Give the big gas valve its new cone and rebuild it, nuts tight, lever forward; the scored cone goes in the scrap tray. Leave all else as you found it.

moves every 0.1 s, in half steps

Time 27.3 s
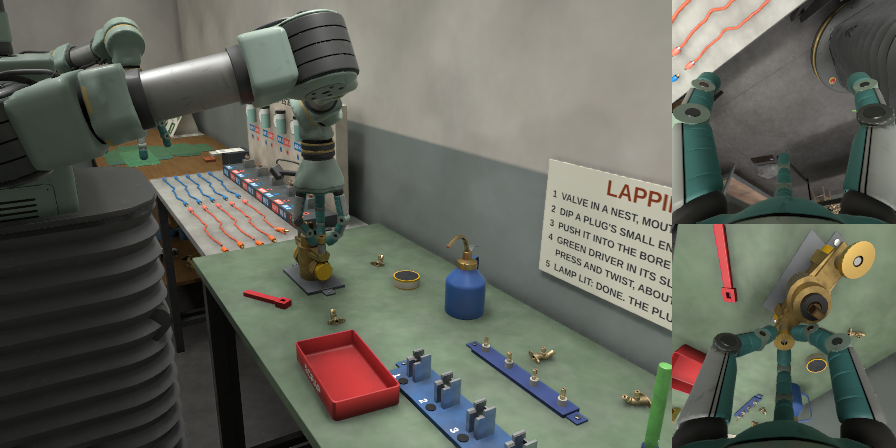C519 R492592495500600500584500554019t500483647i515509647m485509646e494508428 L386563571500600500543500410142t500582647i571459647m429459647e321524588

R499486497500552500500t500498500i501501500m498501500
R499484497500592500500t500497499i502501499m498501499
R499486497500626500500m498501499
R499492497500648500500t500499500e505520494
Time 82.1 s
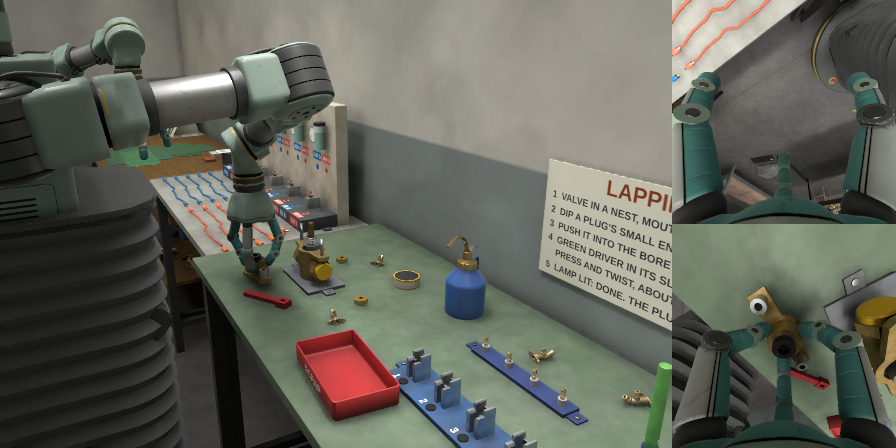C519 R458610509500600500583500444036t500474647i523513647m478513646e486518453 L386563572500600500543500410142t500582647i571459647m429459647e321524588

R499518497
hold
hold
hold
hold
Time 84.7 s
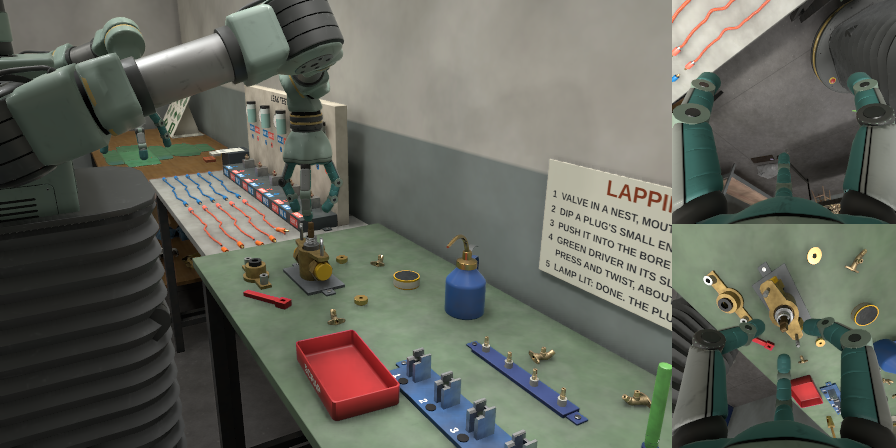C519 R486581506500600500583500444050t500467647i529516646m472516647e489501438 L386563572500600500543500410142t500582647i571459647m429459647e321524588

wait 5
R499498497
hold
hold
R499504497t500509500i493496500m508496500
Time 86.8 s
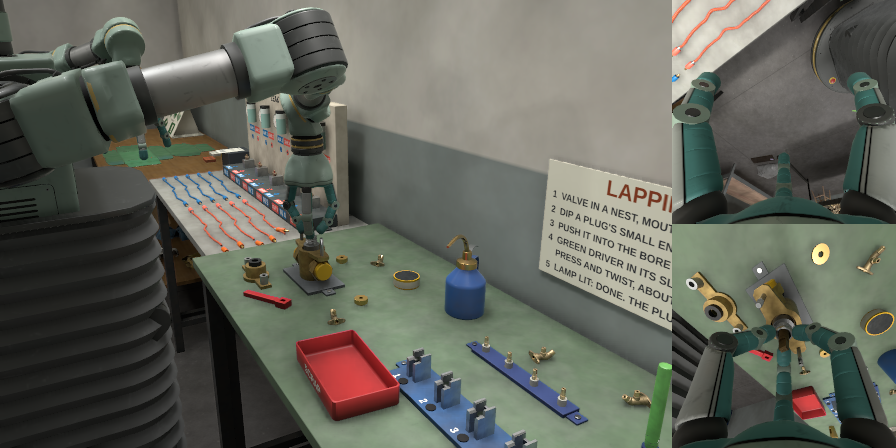C519 R486592505500600500583500444023t500480646i517510646m484510646e490508439 L386563571500600500543500410142t500582647i571459647m429459647e321524588

Rt500504500i496498500m504498500
Rt500505500
Rt500505500i495498500m505497500
Rt500505500i496498500m504497500
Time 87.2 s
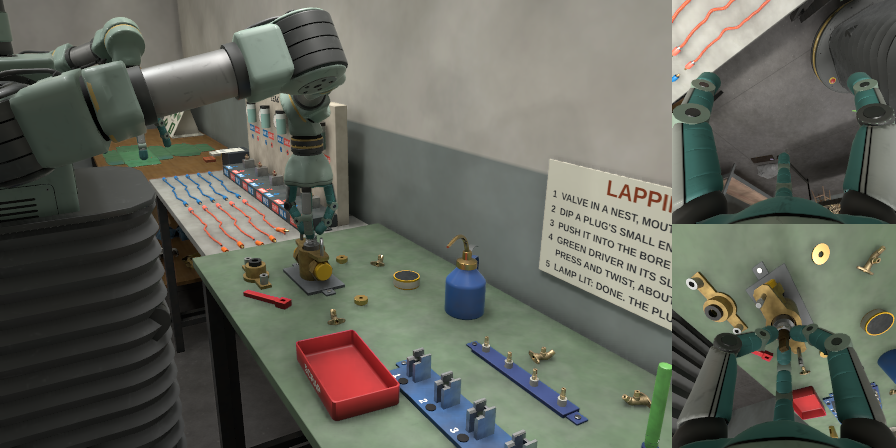C519 R486592505500600500583500444015t500484647i514508647m487508647e490508439 L386563571500600500543500410142t500582647i571459647m429459647e321524588

Rt500505500i496498500m504497500
Rt500505500i496497500m505497500
Rt500499500i496497500m501500500
Rt500505497i494496496m507496495
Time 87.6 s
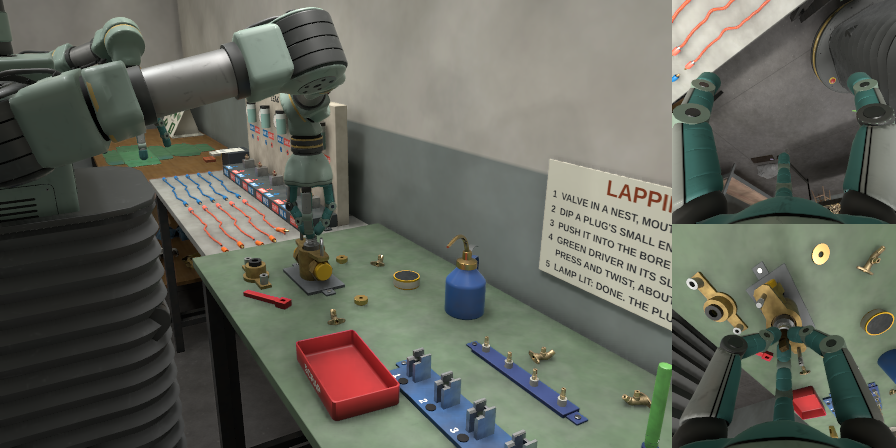C519 R486591505500600500583500444010t500487647i511506648m489506648e490508439 L386563571500600500543500410142t500582647i571459647m429459647e321524588

Rt500514492i483490488m518489487
Rt500518490i480489485m522487485
R498490499i481489487m520488486
R498474499t500516491
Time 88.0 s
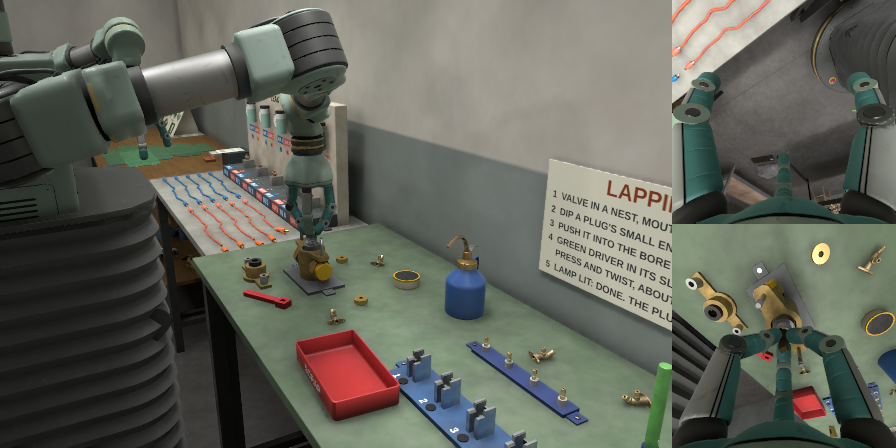C519 R486592505500600500583500444006t500488646i510506646m490505646e490508439 L386563572500600500543500410142t500582647i571459647m429459647e321524588

R498454499
R498428499t500518490i479488485m522487484
R497404496t500520488i476486481m525485481
R497390496t500522486i474485479m527484478
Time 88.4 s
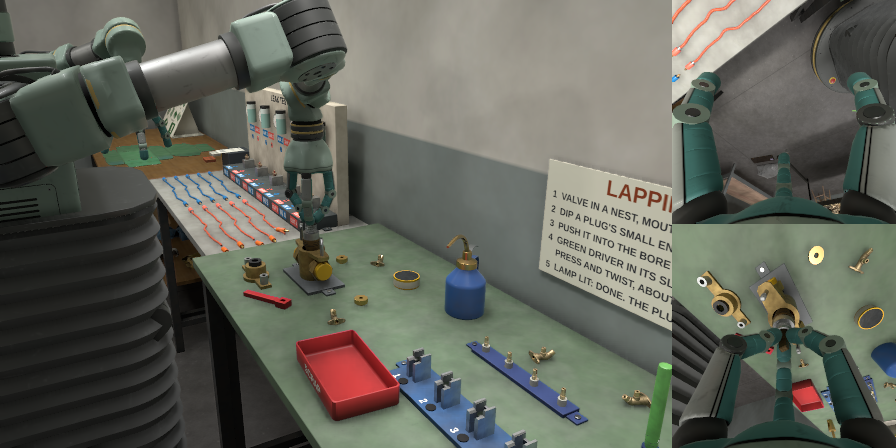C519 R487583506500600500583500444006t500489646i510506646m491505646e489503438 L386563572500600500543500410142t500582647i571459647m429459647e320524588

R498370495
R500372491
R502390477
R507416450
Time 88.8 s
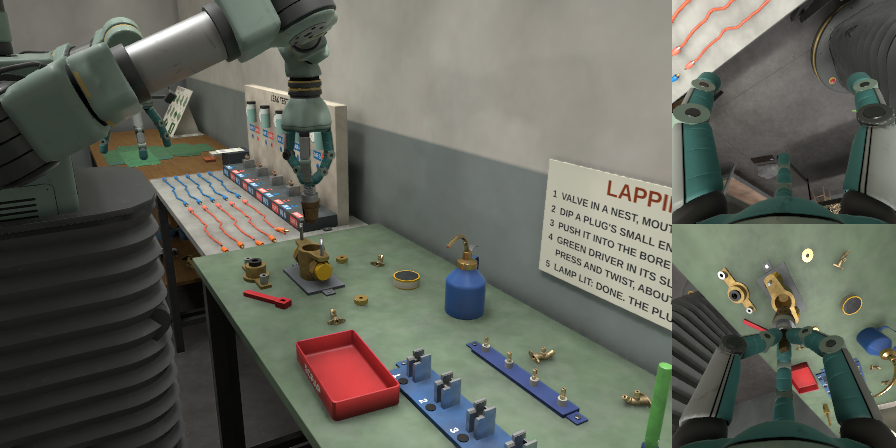C519 R487565504500600500583500444006t500489646i509506646m491506646e486492435 L386563572500600500543500410142t500582647i571459647m429459647e321524588

R512450417
R517482388
R521506366
R523524353
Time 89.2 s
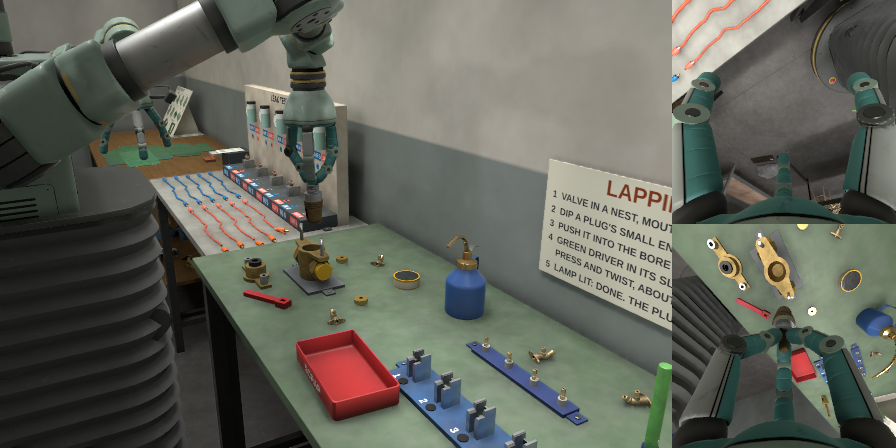C519 R489562487500600500583500444006t500489646i509506646m491506646e488488421 L386563571500600500543500410142t500582647i571459647m429459647e321524588

R524528345
R524530342
R524530341
R524532341
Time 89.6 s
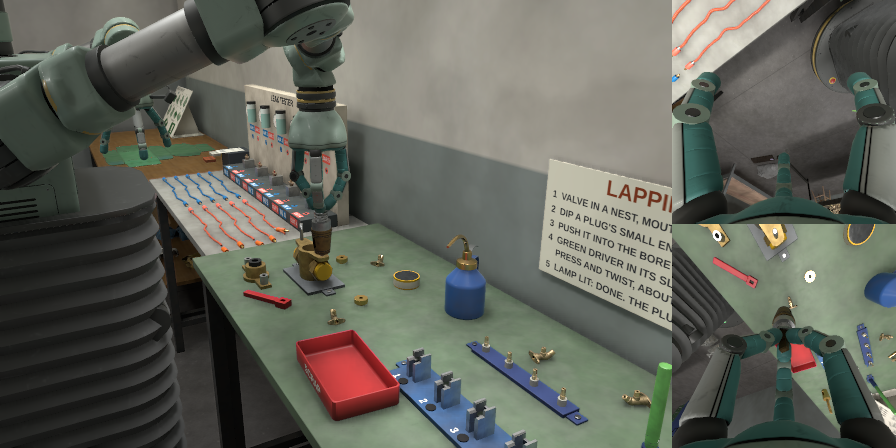C519 R493568463500600500583500444006t500489646i509506646m491506646e490491397 L386563571500600500543500410142t500582647i571459647m429459647e320524588

R523532340
R523532340
R524532341
R524532342
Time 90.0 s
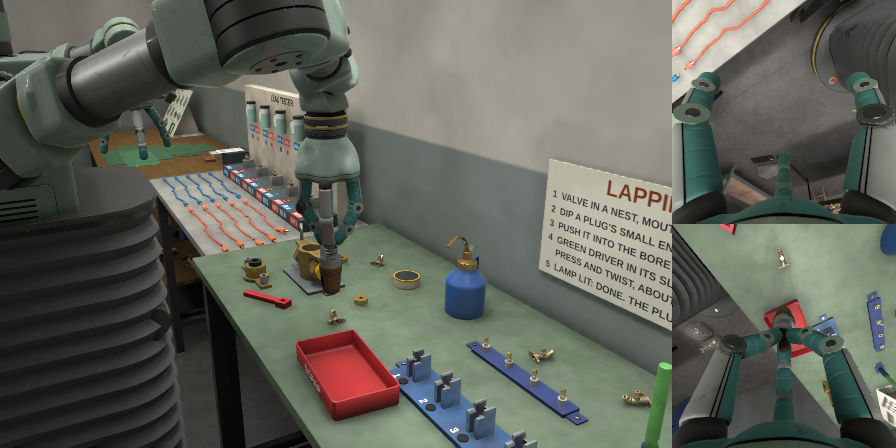C519 R497573438500600500583500444006t500489646i509506646m491506646e485497374 L386563571500600500543500410142t500582647i571459647m429459647e320524588

R522530355i474484479m526483478e452558374
R517528375e455558396
R513534406e467562422
R507546439e483556454
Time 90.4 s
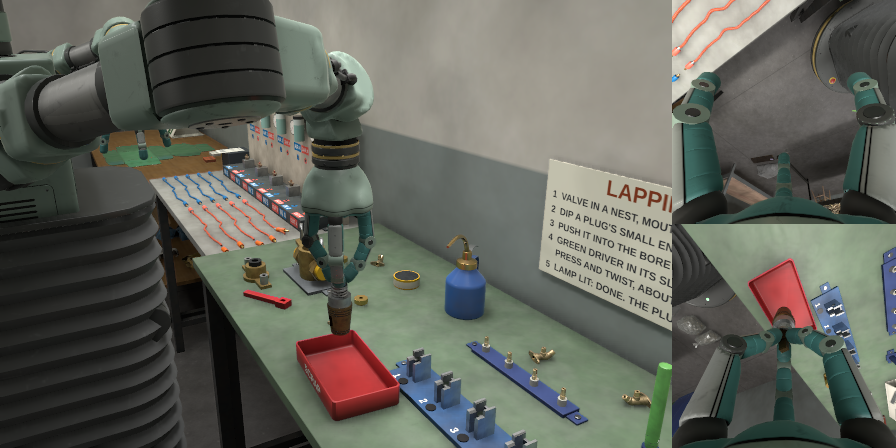C519 R500579420500600501583500444006t500489646i509506646m491505646e478506355 L386563571500600500543500410142t500582647i571459647m429459647e320524588

R503556466e496546480
R501556485
R499542493
R499524497
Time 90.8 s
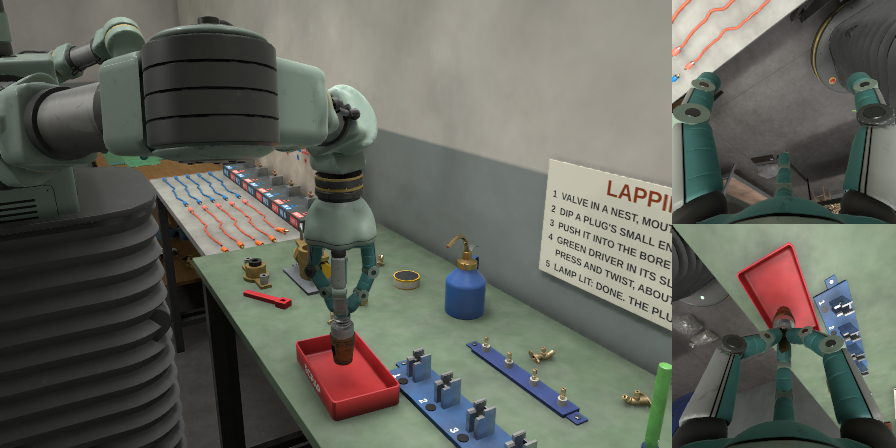C519 R501587417500600500583500444006t500489646i509506646m491505646e477512352 L386563571500600500543500410142t500582647i571459647m429459647e321524588

R496508498500500500500
hold
hold
hold
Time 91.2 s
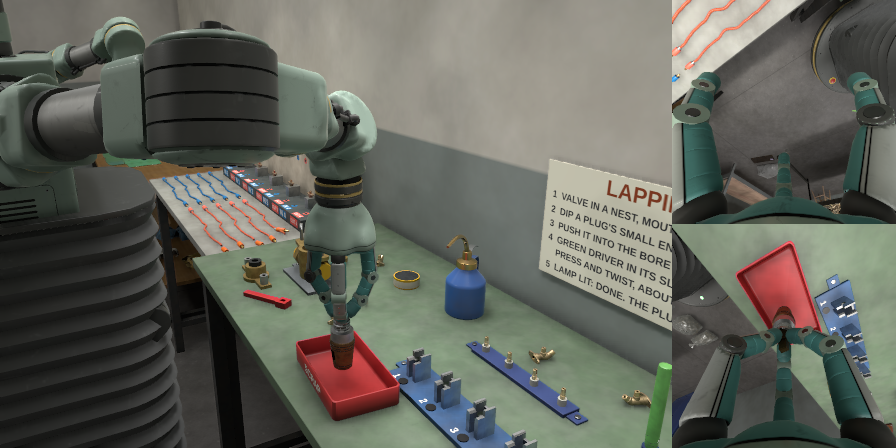C519 R500589417500600500583500444006t500489646i509506646m491505646e477513352 L386563571500600500543500410142t500582647i571459647m429459647e321524588

hold
hold
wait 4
R499494502
Rm526482479
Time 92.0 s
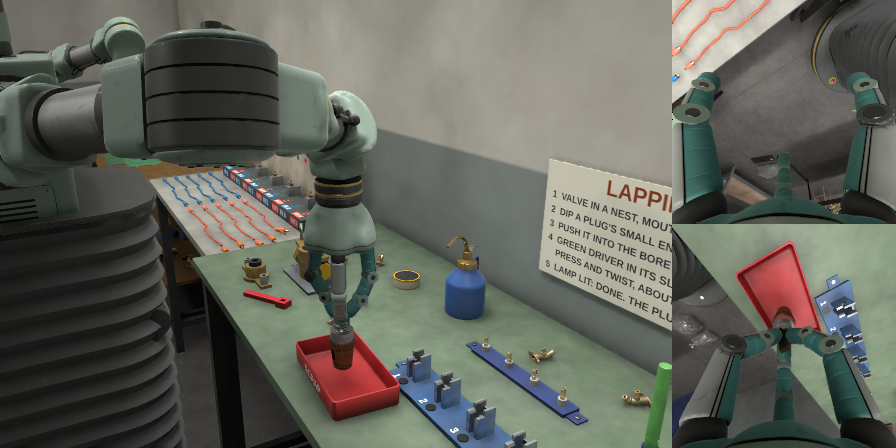C519 R500589417500600500583500444006t500489646i509506646m491505646e477513352 L386563571500600500543500410142t500582647i571459647m429459647e321524588

hold
hold
hold
R498506499
R498516499503500499500
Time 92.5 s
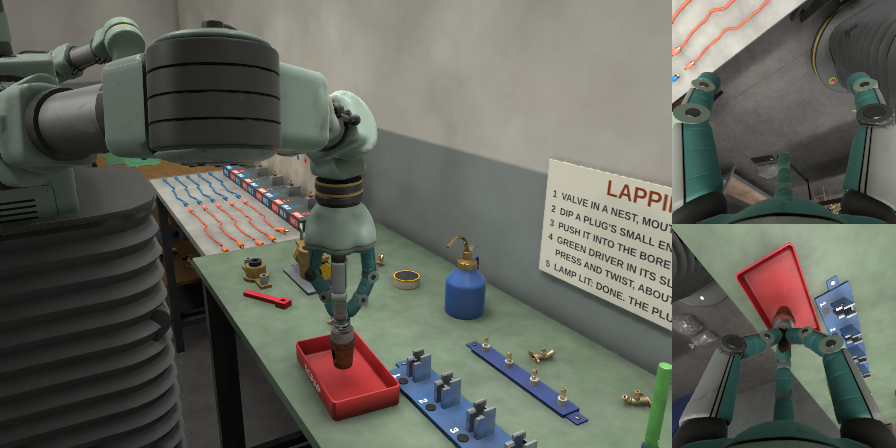C519 R501589417500600500583500444006t500489646i509506646m491505646e478513353 L386563571500600500543500410142t500582647i571459647m429459647e321524588

R498526499
R498526499
R498524499
R498520499
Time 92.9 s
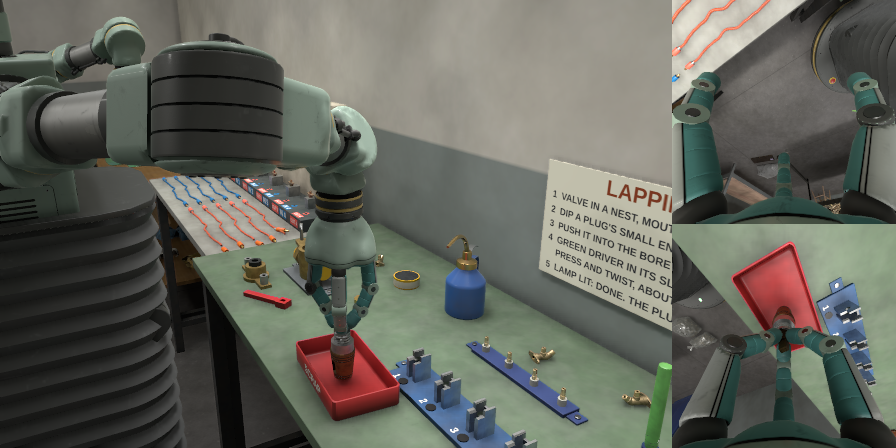C519 R501593417500600501583501444006t500489646i509506646m491505646e478515352 L386563571500600500543500410142t500582647i571459647m429459647e321524588

hold
hold
hold
hold
R498500499t500511494i486491491m514490491
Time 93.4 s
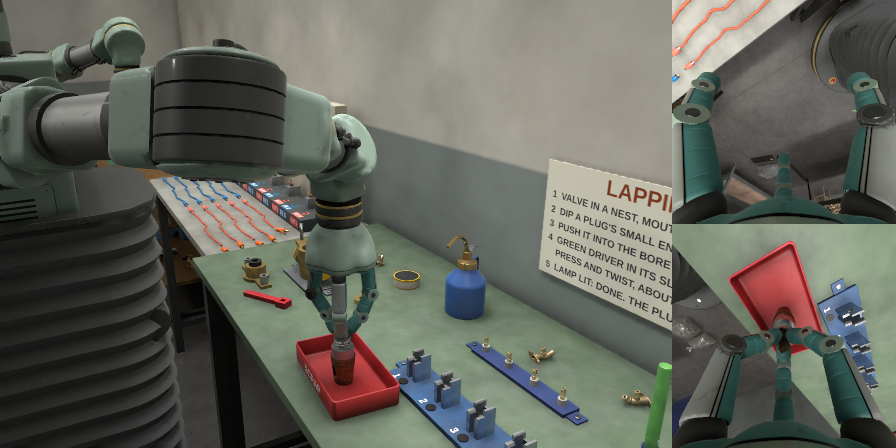C519 R501596417500600501583500444006t500489646i509506646m491505646e478516353 L386563571500600500543500410142t500582647i571459647m429459647e321524588

R498496499t500499500i499500500m501500500
R499486497t500499500i501501500m499501500
R497470496t500498500i502501500m498501500
R497448496t500497499i502502499m497501499
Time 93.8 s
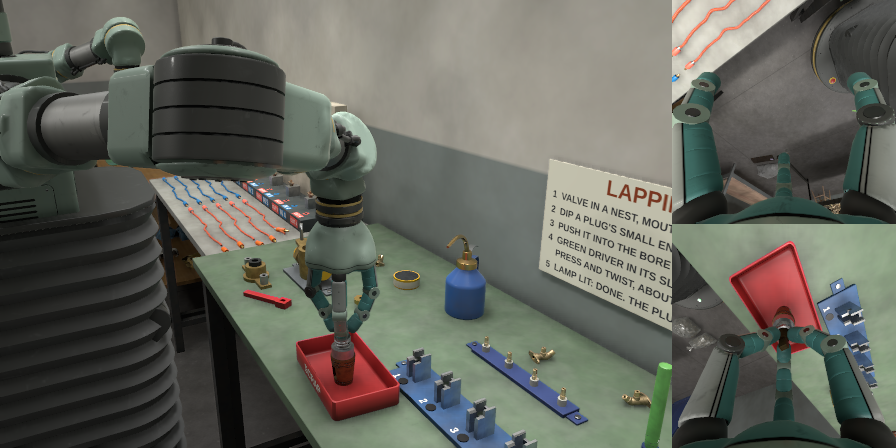C519 R501594417500600501583500444011t500486647i512507647m489506647e478515352 L386563571500600500543500410142t500582647i571459647m429459647e321524588

R497430496501502498500t500493500i506503500m493504500
R502424492500506496500t500494500
R506428483500510496500
R517446461500512496500t500499500i502501500
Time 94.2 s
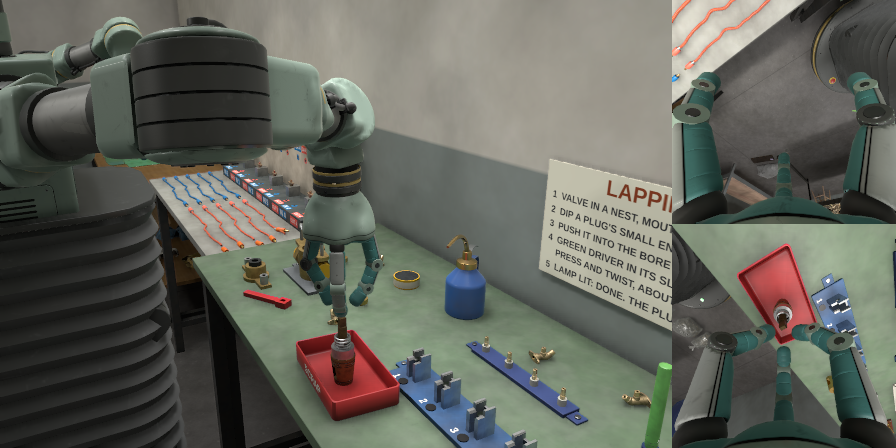C519 R501584416502600501582499442024t500480646i517510647m483510647e476512350 L386563571500600500543500410142t500582647i571459647m429459647e321524588

R530464439500514496500i501501500
R545478408500516496500
R557484383501518494500
R565486367500520491500
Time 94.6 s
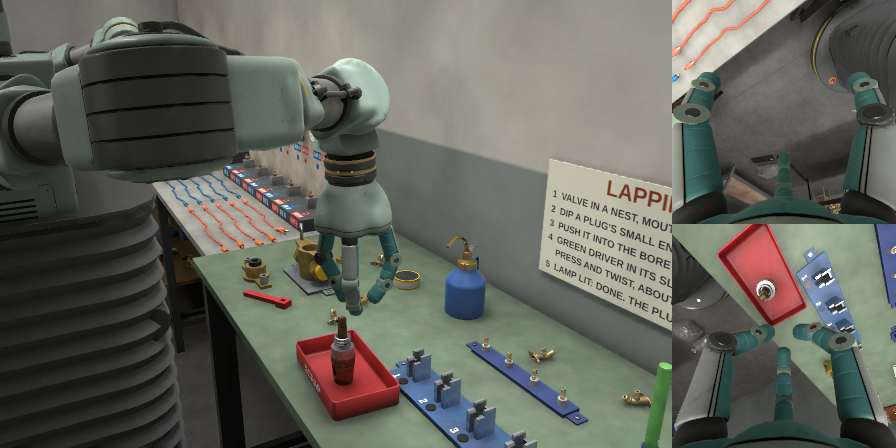C519 R506579407504600501578498437025t500479646i518510647m482510647e469514343 L386563571500600500543500410142t500582647i571459647m429459647e321524588

R567486359500522491500
R568486357500522491500
R568486357500522491500
R569486358502522492500
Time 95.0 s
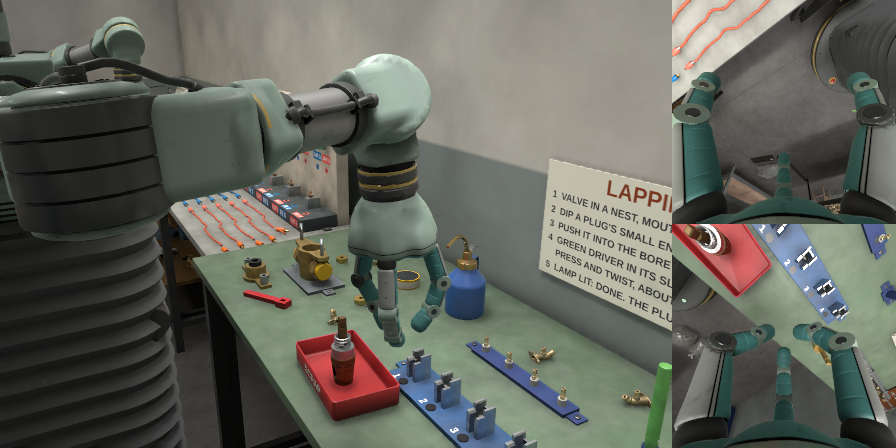C519 R518577383509600501569495428025t500479646i518510647m482510647e460520334 L386563571500600500543500410142t500582647i571459647m429459647e321524588

R568486360502522492500
R564486364502522492500
R560488373500520491500
R549496395500518491500
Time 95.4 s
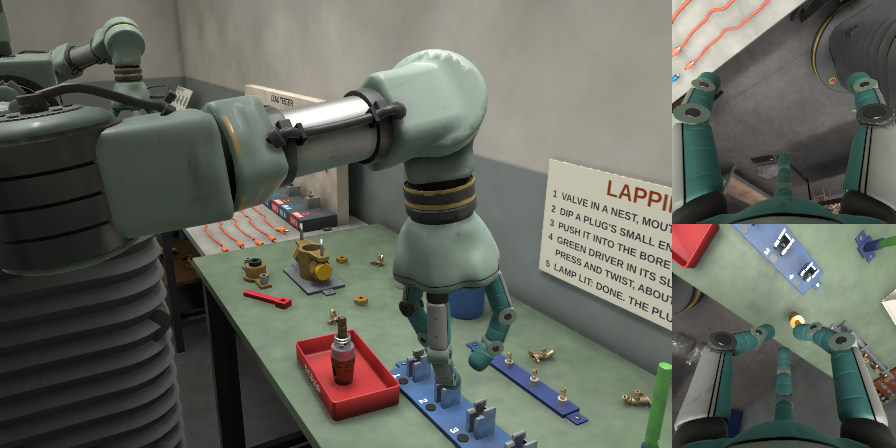C519 R528576361513599501559493420025t500479646i518510647m482510647e457523331 L386563571500600500543500410142t500582647i571459647m429459647e321524588

R538508418499516493500
R523532449501514494500
R510554474500512496500
R503562490
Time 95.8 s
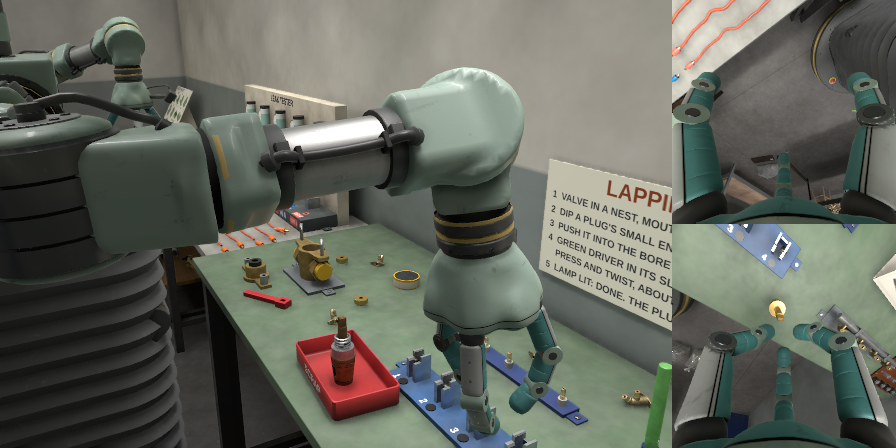C519 R533579351516599501553492415025t500479646i518510647m482510647e456524331 L386563571500600500543500410142t500582647i571459647m429459647e321524588

R500556496
R498536499
hold
hold
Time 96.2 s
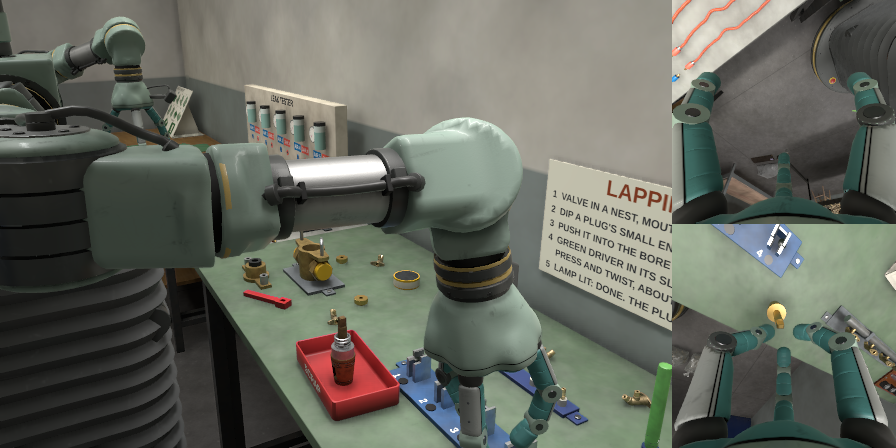C519 R534587350517599500551491414025t500479646i518511647m482510647e456525331 L386563571500600500543500410142t500582647i571459647m429459647e321524588

hold
hold
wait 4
R498508504t500499500i501500500m499501500
R498522508
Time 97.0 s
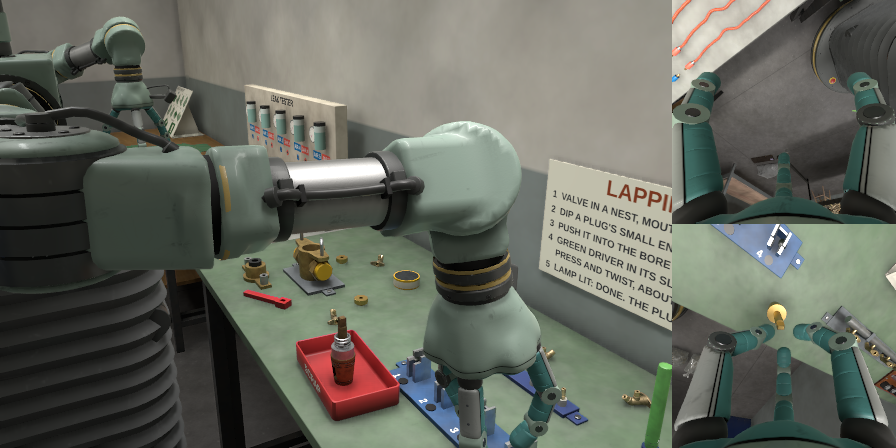C519 R533588351517599500551491414026t500479646i518511647m481511647e456525331 L386563571500600500543500410142t500582647i571459647m429459647e321524588

R499538511501500498500
R500548509
R499550506
R498544504
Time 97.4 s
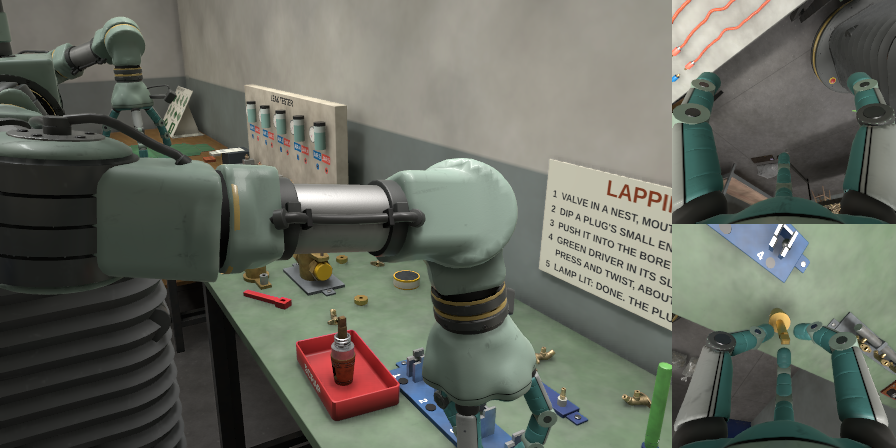C519 R534595352517598500551491414027t500478646i519511647m481511647e457526331 L386563571500600500543500410142t500582647i571459647m429459647e321524588

R499528502
hold
hold
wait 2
Rt500504500i496498500m505497500
